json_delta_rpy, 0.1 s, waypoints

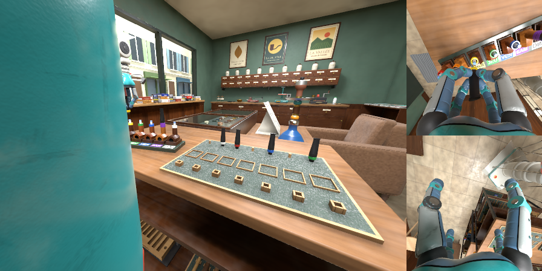R 341 -299 1128, 0 1 -100, 0 100 1, 126, tips 0 -73 123, 72 0 123, 0 72 123, -72 0 123. L 159 755 1022, 1 0 -100, 91 -41 1, 15, tips 0 14 123, 14 0 122, 0 -14 122, -13 0 123. Base. Head 58 16. Camera 126 80 1065, 50 82 -28, 85 -53 0

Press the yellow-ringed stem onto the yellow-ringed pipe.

{"right": {"position": {"x": -0.1, "y": 0.0, "z": -0.3}, "rotation": {"roll": -0.3, "pitch": -0.1, "yaw": -0.1}}, "left": {"position": {"x": 1.3, "y": -1.3, "z": -15.2}, "grip": 0.00, "thumb": {"thumb_x": 0.0, "thumb_y": -6.9, "thumb_z": -3.3}, "index": {"index_x": -9.7, "index_y": 0.0, "index_z": -4.7}, "middle": {"middle_x": 0.0, "middle_y": 10.4, "middle_z": -4.9}, "ring": {"ring_x": 11.0, "ring_y": 0.0, "ring_z": -5.7}}, "base": {"forward": 0.2, "left": 0.1, "turn_left": -0.1}, "head": {"pan": -0.7, "tilt": 0.5}}
